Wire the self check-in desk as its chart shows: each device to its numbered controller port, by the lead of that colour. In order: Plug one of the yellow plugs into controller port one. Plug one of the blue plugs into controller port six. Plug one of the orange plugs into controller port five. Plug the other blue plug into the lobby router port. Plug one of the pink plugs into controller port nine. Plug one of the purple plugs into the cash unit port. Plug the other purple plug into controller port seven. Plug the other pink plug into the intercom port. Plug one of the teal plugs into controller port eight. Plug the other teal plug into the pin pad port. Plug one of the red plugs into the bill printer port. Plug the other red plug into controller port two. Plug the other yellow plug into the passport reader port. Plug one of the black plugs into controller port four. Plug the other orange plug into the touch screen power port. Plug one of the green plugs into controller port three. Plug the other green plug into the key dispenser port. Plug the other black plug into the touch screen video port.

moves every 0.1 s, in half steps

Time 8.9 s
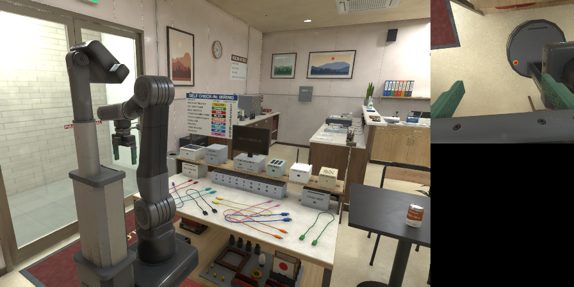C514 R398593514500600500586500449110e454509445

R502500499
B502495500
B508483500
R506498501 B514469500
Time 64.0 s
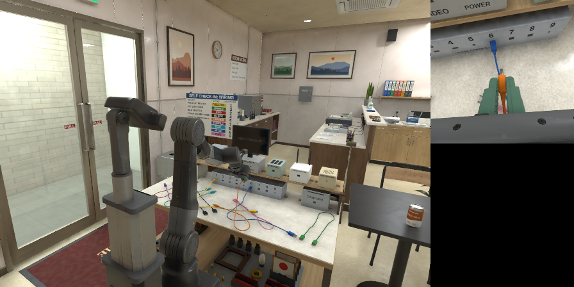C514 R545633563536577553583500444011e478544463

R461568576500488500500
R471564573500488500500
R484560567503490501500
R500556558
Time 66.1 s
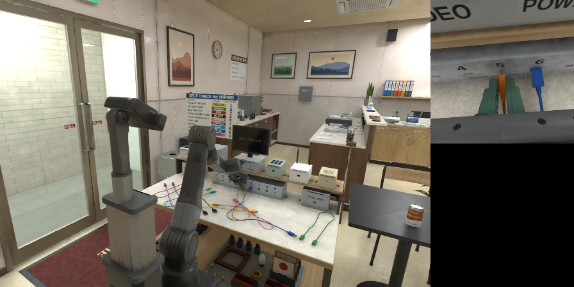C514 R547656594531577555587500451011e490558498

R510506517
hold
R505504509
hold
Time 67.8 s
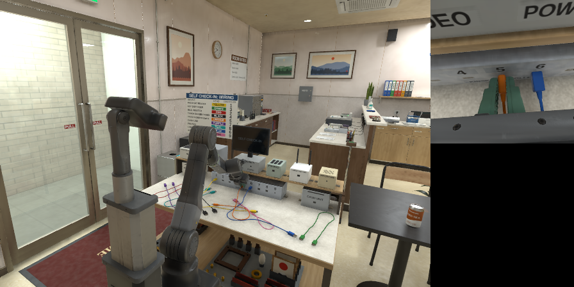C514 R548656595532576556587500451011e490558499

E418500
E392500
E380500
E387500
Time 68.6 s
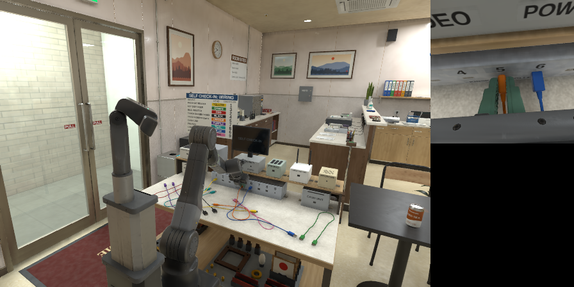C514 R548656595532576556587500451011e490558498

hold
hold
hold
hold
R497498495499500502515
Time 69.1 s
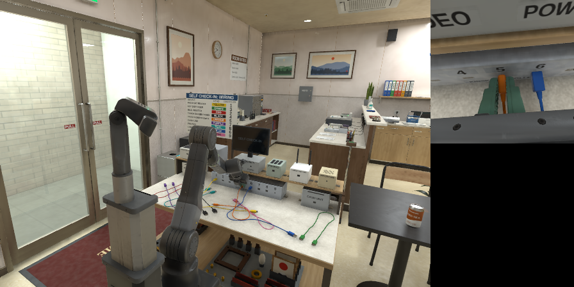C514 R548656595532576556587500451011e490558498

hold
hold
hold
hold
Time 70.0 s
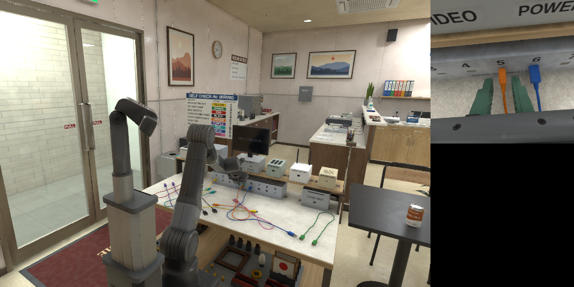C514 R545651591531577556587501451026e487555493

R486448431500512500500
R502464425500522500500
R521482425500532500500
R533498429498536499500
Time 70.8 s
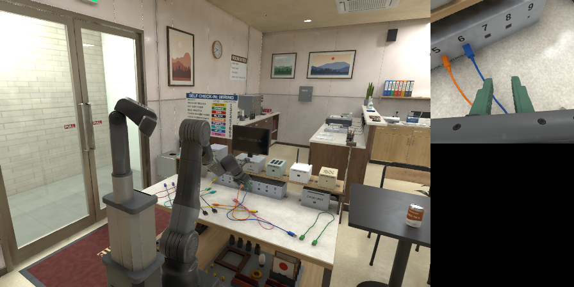C514 R554645561552577537558500419026e484548476

R536506434501536498500
R533506435500536500500
R534506433500538500500
R533506435500538500500
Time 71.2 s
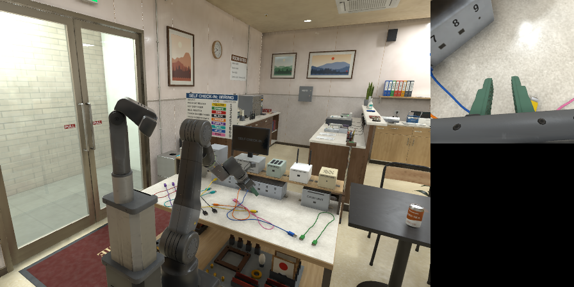C514 R561647547560577522534500406026e485547474

R533506435500536500500
R533508435500536500500
R532506432498538499500
R532506432498538499500
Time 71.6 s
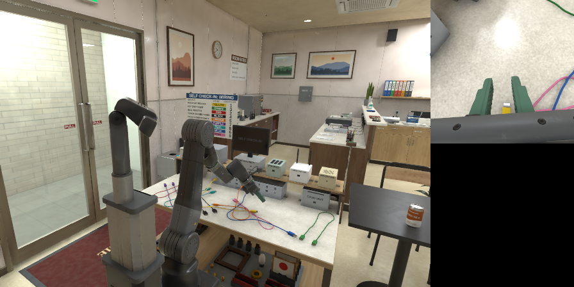C514 R569648533564577504507500400026e487548474

R531506434500536500500
R531508434500536500500
R529506434498536499500
R529506434498538499500
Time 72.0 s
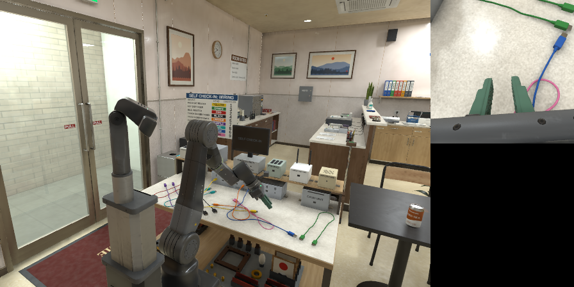C514 R576650519562577487479500402026e490548474

R529506434500538500500
R529506434500536500500
R529506434498536499500
R527506435498536499500
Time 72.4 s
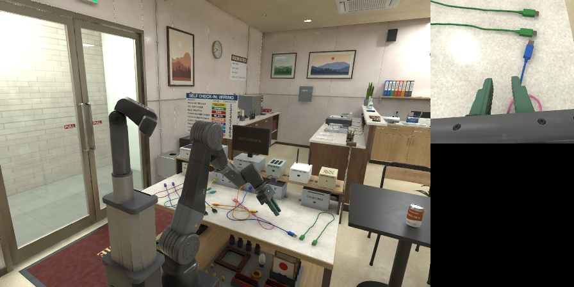C514 R582651504556577470453500412026e496550475

R526506437501536498500
R525506439501536498500
R524506445498532499500
R516504457498524499500
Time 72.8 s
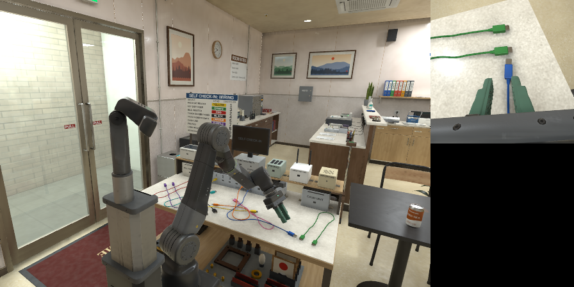C514 R588653491547577456432500427026e502552476

R509502471500516500500
R504498487500508500500
hold
hold
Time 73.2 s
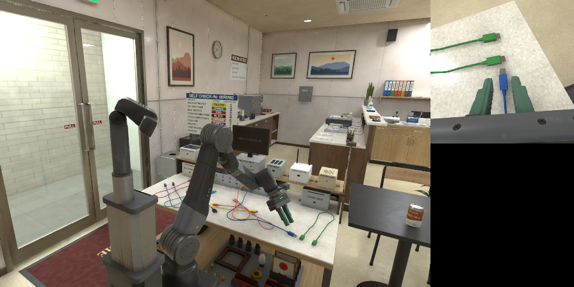C514 R590653488543577453427500432026e504552476

hold
R498500499
hold
R498500499
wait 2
R498502499
R502514492
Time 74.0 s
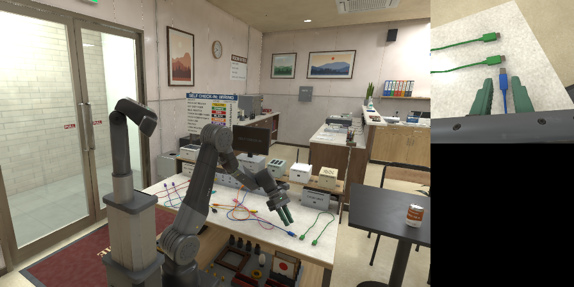C514 R590654488543577453427500432026e504553477

R509528486
R509536486
R505536491
R502530494
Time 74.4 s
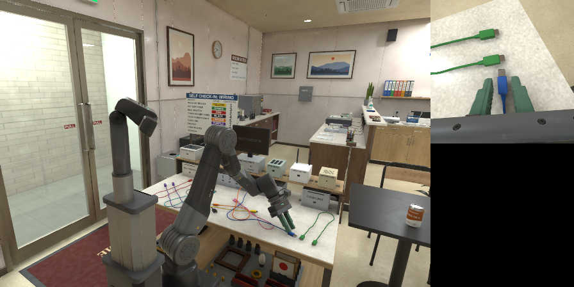C514 R591661485543577453427500432026e509555478

R499524497
R498514499
hold
hold
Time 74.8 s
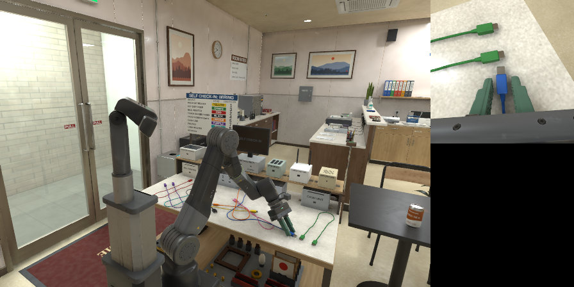C514 R592665485544577453427500432026e510556480

R498500499500500500474
hold
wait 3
R499500497
hold
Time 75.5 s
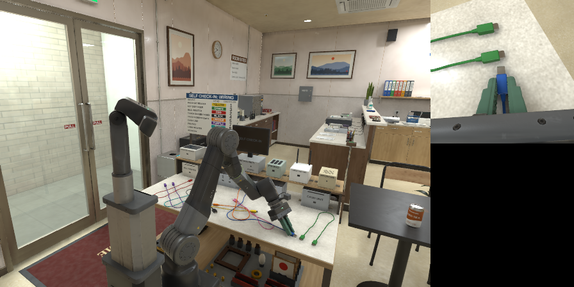C514 R592665485544577453427500432014e510556480

hold
R499468497
R500436500500498500500
R503416511500488500500
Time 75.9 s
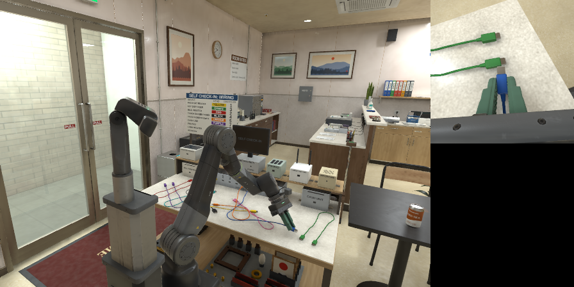C514 R592656485544577454428500431014e507554477

R508418521500478500500
R511440526500470500500
R513464531500464500500
R514478536501462498500
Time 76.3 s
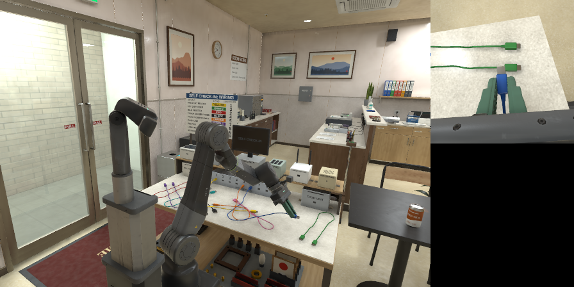C514 R595645492554577465446499416014e500550472

R514480536501464498500
R512480535500464500500
R512480535500462500500
R512480535502462501500
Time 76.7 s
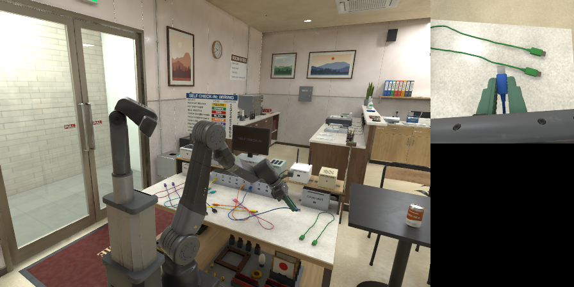C514 R598641500561577481472499404014e497548469

R510480535502462501500
R510482535501462498500
R510482535501464498500
R510480537502464501500
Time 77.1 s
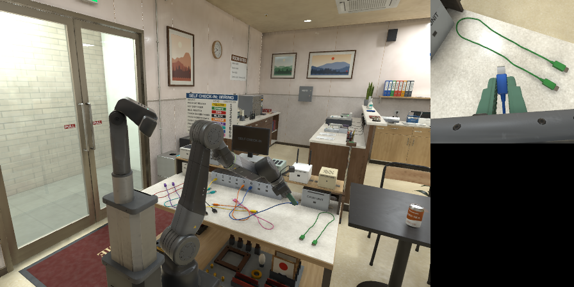C514 R600637508564577499499500400014e495547467

R510480537502462501500
R510480537500462500500
R510480537500464500500
R508480536500464500500
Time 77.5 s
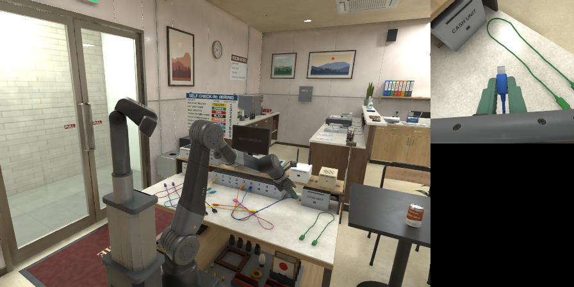C514 R603633516562577517527500404014e495547466

R506482535500462500500
R506480535500462500500
R508480536500462500500
R506480533500462500500
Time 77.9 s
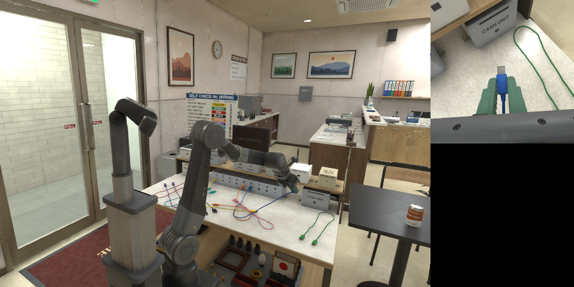C514 R605629524555577534552500415014e496548466

R506480533500462500500
R506480535500462500500
R506482535500462500500
R504480535500462500500
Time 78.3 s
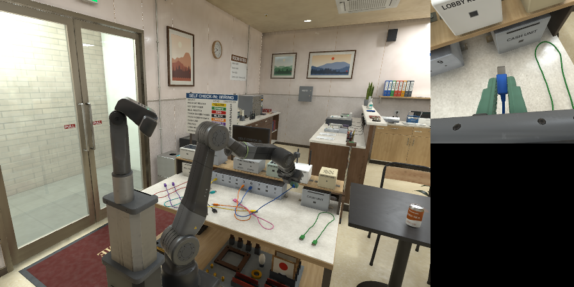C514 R606625531543577548574500433014e500549467

R506480535500464500500
R513486546500468500500
R522490555500476500500
R524496556500486500500
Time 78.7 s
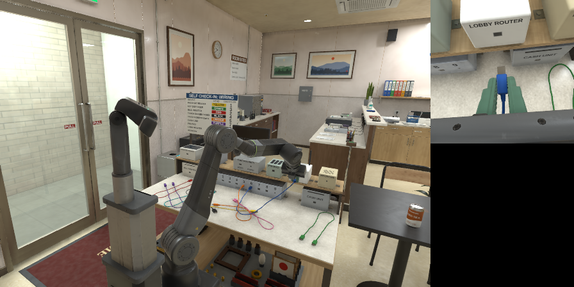C514 R610622542532577555586500450014e508552471

R521498546
R511498524
R502498507
hold
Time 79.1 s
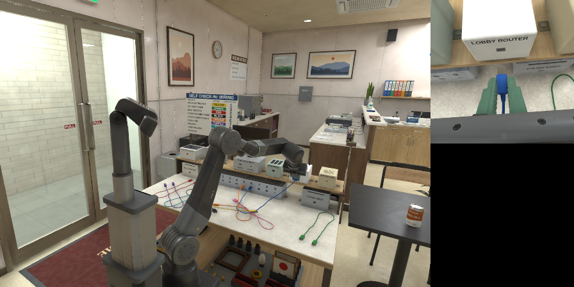C514 R613622547532577556587500451014e512555475

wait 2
R499498497
hold
R499496497
hold
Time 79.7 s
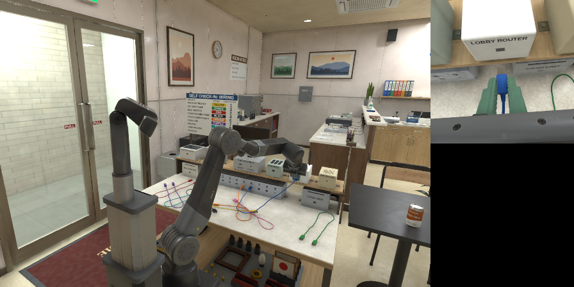C514 R613622547532577556587500450014e512555475

hold
hold
R502498507
R508498515
R510498520
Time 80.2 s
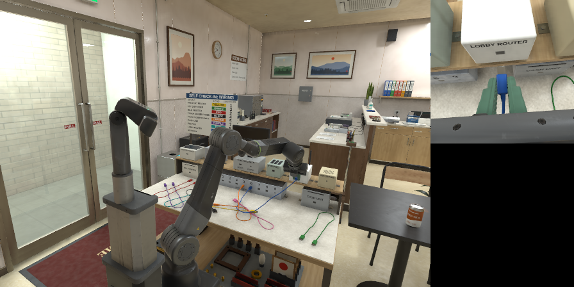C514 R614622548532577556587500450014e513556476

R510498520
R509498519
R507496517
R506498514
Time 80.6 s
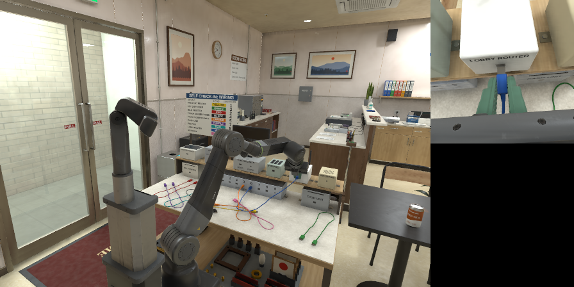C514 R616622552532577556587500450014e516558479

R506498514
R507502517
R510504522503500499500
R507504517
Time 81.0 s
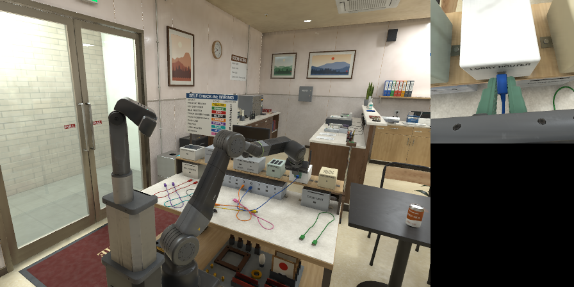C514 R618622555531577556587500451014e518560481

hold
hold
hold
R499502502
R495498496
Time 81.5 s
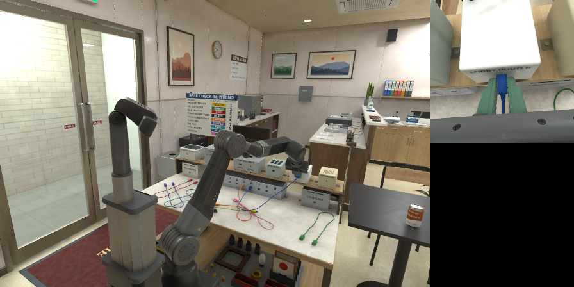C514 R618622556532576556587500451014e518560481

R495498494
hold
hold
R495498496498500499510
hold
